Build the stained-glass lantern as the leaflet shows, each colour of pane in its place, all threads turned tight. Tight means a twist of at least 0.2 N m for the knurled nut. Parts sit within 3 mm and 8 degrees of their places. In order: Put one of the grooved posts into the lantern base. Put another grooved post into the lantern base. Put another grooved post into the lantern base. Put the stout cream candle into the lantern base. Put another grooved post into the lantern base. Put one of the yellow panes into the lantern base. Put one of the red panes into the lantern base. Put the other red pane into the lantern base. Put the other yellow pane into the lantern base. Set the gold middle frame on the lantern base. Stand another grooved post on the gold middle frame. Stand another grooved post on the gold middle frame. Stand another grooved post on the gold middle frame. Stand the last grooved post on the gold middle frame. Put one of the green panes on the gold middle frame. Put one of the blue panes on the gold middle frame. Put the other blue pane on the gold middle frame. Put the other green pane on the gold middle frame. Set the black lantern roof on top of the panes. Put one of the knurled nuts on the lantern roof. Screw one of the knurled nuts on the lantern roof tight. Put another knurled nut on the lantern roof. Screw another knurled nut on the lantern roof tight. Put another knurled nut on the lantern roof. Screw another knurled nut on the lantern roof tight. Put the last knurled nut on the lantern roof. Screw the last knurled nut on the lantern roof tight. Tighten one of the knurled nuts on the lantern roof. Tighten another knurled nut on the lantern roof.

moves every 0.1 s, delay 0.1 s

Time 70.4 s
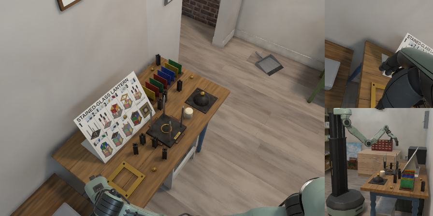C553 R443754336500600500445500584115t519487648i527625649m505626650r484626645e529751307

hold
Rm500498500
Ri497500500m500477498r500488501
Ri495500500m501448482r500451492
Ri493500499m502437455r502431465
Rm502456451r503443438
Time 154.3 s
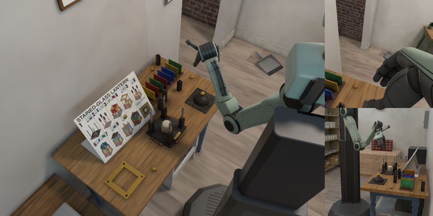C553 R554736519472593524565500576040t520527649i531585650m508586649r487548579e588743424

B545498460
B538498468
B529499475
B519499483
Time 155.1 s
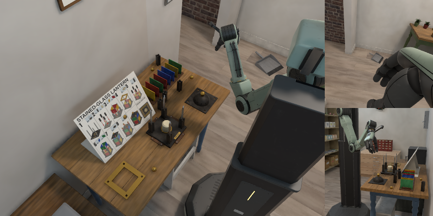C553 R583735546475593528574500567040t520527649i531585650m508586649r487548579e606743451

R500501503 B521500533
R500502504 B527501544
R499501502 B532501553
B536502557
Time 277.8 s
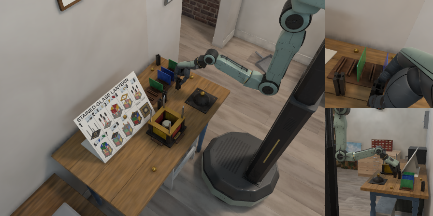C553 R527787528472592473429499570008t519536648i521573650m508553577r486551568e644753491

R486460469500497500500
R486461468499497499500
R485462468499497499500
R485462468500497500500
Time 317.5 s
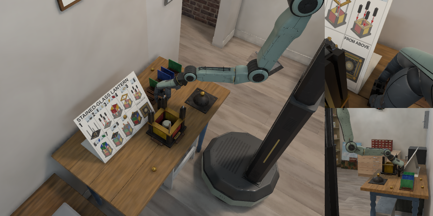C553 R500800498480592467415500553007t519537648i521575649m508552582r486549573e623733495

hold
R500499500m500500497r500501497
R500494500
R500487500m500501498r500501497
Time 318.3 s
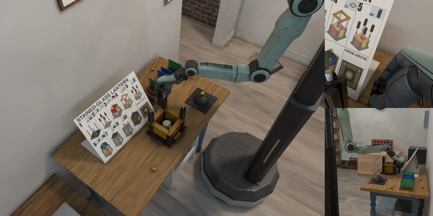C553 R500787498479592467416500554008t519537648i521575649m508553577r486551567e625734495

R498447498
R497447495500501499500
R495451486500501499500
R492456475500501500500
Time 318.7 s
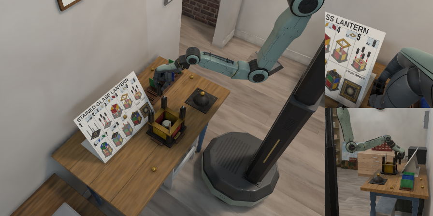C553 R499764496478592468417500555008t519537648i521575649m508553577r486551567e623733495

R488465464500501500500
R487475456
R489482452500501499500
R493485451
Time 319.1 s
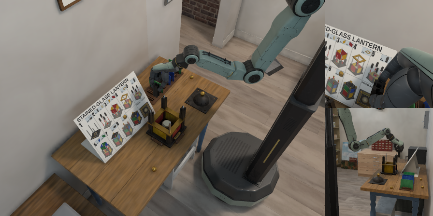C553 R494750480478592468418500557008t519537648i521575649m508553577r486551567e615732492

R501486450500501500500
R511487451
R520487454
R527487458500501500500
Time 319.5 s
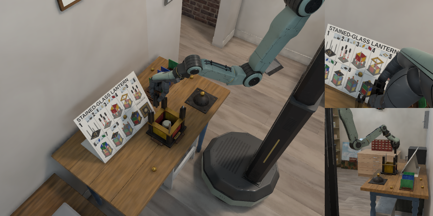C553 R496745458477592469419499558008t519537648i521575649m508553577r486551567e610730485

R531488461
R531490464
R525499472499501499500
R517508481
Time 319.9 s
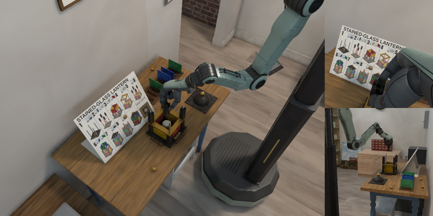C553 R509740441476592470420499560008t519537648i521575649m508553577r486551567e615731481

R508512490
R503510497
R501506500
hold
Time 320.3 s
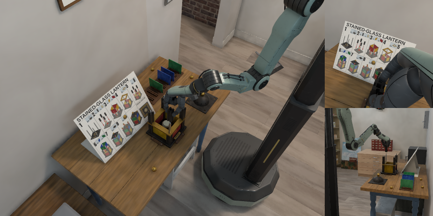C553 R513744437477592470420500560008t519537648i521575649m508553577r486551567e618731480

hold
hold
R500501501501500500500t503514496m500501499r500501500
R501503501502500500500
R501505500502499500500
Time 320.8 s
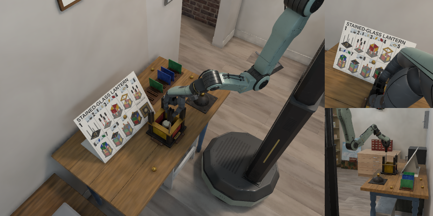C553 R513745437477593470420500560008t519537648i521575649m508554576r486551567e618732480

R501505500
R500505500
R500505500
R500505500
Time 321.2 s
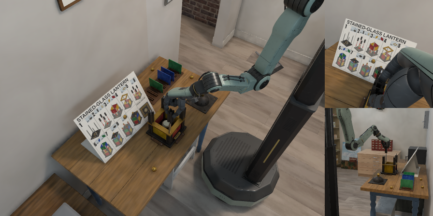C553 R513747437477593471420499559008t520537648i521575649m508554576r486552567e619732481

R500505500
R500504501
R500502501
hold
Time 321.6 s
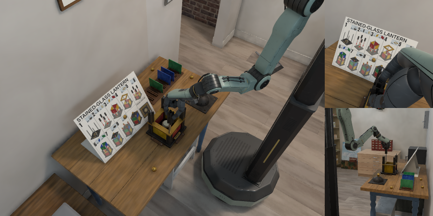C553 R513750437477593472420499559008t520537648i521575649m508554576r486552567e620732481

hold
R501505500
R501511500
R500520500
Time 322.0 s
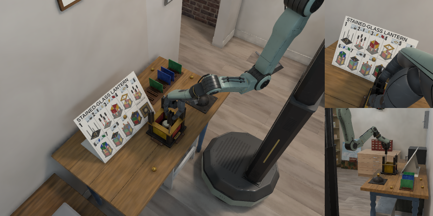C553 R513752437477593471420499559008t520537648i521575649m508554576r486552567e620732482

R500528500
R500532500
R500532500
R501527501
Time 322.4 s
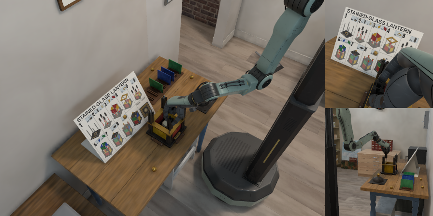C553 R513764437477593472420499559008t520537648i521575649m508554576r486552567e623733483

R501519501
R501513501
R501509501
hold
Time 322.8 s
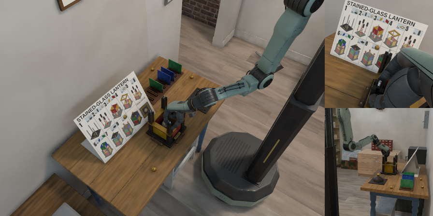C553 R513772437477593471420499559008t521537648i521575649m508554576r486552567e625733484

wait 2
R501500501t500507498i501494498
Rt500499500i500499500
Ri500501500
hold
R500500500t500499500i500501500
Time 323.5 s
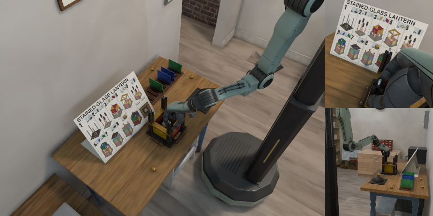C553 R513773437477593471420499559011t521536648i521577650m508554576r486552567e625733485

hold
Rt500495500i499505500m500500501r500500501
Rt499492500i499508500m500501504r500498505
Rm500498509r500497508
Rm500498509r500497508
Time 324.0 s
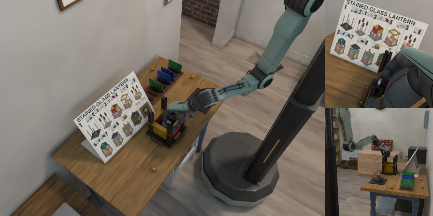C553 R513773437477593471420499559021t520529648i520583650m508555579r486550571e625733485

Rm499498508r500499506
Rr500500504
Rm500500503
hold
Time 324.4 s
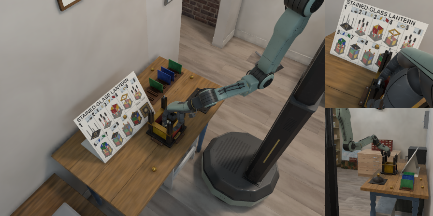C553 R513773437477593471420499559023t520527648i520586650m508552588r486548579e625733485

hold
R500496500
R500490500r500500501
R500482500
R500476500
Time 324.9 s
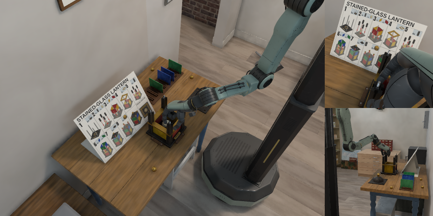C553 R513770437477593471420499560023t520527648i520586650m508552589r486548580e625733484

R500475500
R500478500
R500484500
R500491500
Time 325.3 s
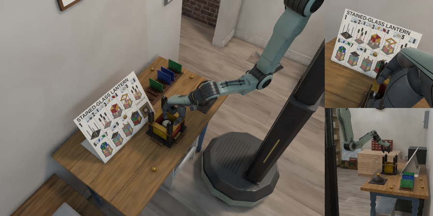C553 R513759437477593471420498559023t520527648i520586650m508552589r486548580e623733483

R500496500
hold
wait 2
Rt500498501i500502501m500500502
Rt500490503i501509502m499501514
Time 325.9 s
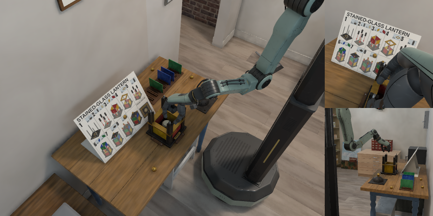C553 R513758437477593471420499559023t520527648i520586650m508552589r486548580e622733483

Rt500478502i503524502m498512537
Rt500468499i507532499m496550554
Rt500475498i507523498m499566543
Rt500482497i507515497m502551518
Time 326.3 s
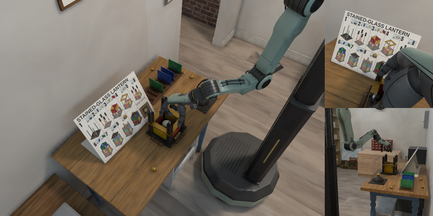C553 R513758437477593471420499559081t519499650i525616651m505583642r486548580e622733483

Rm503528502
Rm502512499
hold
R500499502t500504501i501494501m500494500
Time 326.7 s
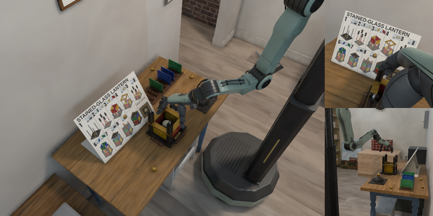C553 R513758437477593471420499559115t519487648i530625649m508625650r486548580e622733483

R499498504501499500500t500508501i500490501m500489500
R498497508501496500500t500510501i500489500m500488500
R496495514502493499500t500510500i500490500m500490500
R495494521503491498500t500510500i500490500m500490500
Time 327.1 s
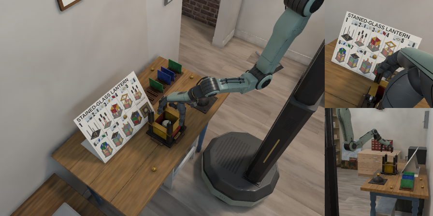C553 R512757440479594472417498556097t520497649i530613650m508613650r486548580e622733484

R494493526503489499500t500510500i500490500m500490500
R493495528503488499500t500510500i500490500m500489500
R493497529504488499500t500511500i500490500m500489500
R493499530504487499500t500511500i500490500m500489500
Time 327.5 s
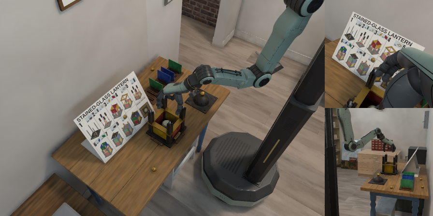C553 R510754452486595473409498541071t520510649i530600650m508600650r486548580e622733487

R493502530504487499500t500510500i500489500m500489500
R492505530505487500500t500510500i500489500m500490500
R492507530505487500500t500509500i500489500m500490500
R493508530504487500500t500510500i500489500m500490500
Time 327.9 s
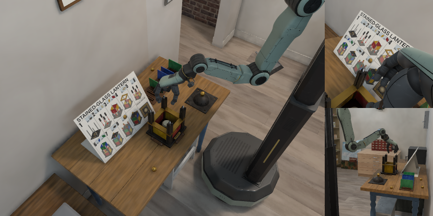C553 R507756465492597478402496520044t520523649i530586650m508586650r486548580e621733490

R493509530504488500500t500510500i500489500m500489500
R493510530505488500500t500511500i500494500m500495500
R493510530505487500500t500510500i500495500m500495500
R493510530505487500500t500503499i500497499m500497499r500500499
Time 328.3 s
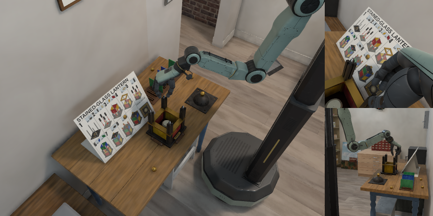C553 R504760479496598483400496500020t520535649i531574650m508575650r486548580e618732493

R493509530504487500500i500498500m500499500r501500500
R493509530504487501500t500502500i500499500m500499500
R493509530504487502500t500505499i500498499m500498499r500500499
R494510530504487502500t500499500i500499500m500499500r499500500
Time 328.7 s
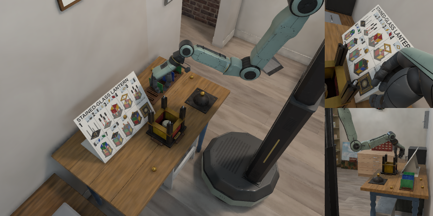C553 R500765492498599489402496479015t520539648i531572650m508573650r487548580e613731497

R494510530505487502500t500501500
R494510529504487502500t500503500i500499500m500499500
R493510529504487502500t500499501i500501500m501500500
R493511529504488502500t500499500i500500499
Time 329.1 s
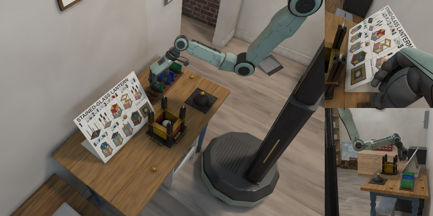C553 R498769506497600494409495459011t520541648i531570650m508571650r486548580e607729502

R494512529504488502500t500499500i500501500m500501500r501500500
R495513528504487503500t500501500
R495514527504487503500
R495516527504487503500
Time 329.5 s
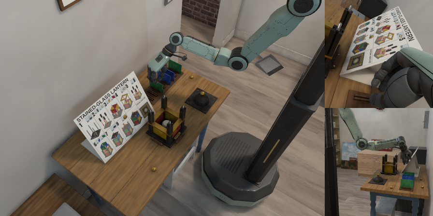C553 R495775519494600499419494442013t520540648i531572650m508572650r487549580e600726509

R494517526504487503500
R495517525503488503500
R496516522503489502500
R497514518503490502500
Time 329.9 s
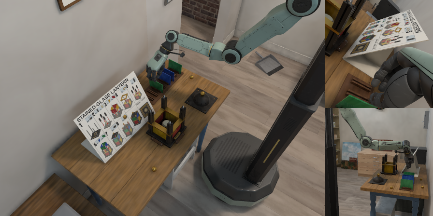C553 R492783530489599503432494427012t520541649i531572650m508572650r487549580e593721516

R497511515502492502500
R498509510501495502500
R499505506501497501500
R500503503501498500500
